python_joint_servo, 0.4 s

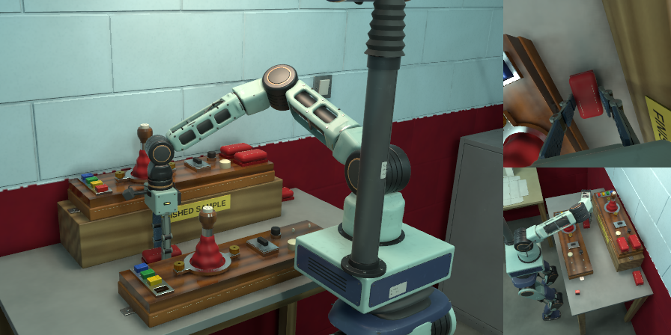R joints 4 66 59 91 -64 62 -9, 481 304 48, 0 0 -100, 99 -12 0, 52. Torso joints 399. Base. Camera -780 907 751, 77 -55 -32, -57 -82 3
arm.servo_j([0.063, 1.160, 1.037, 1.594, -1.110, 1.076, -0.157])
arm.gripper.move(0.052)
torso.move(0.399)
base.move(0.000, 0.000, 0.000)

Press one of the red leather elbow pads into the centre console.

arm.servo_j([0.328, 1.039, 1.104, 1.821, -1.098, 1.044, -0.242])
arm.gripper.move(0.042)
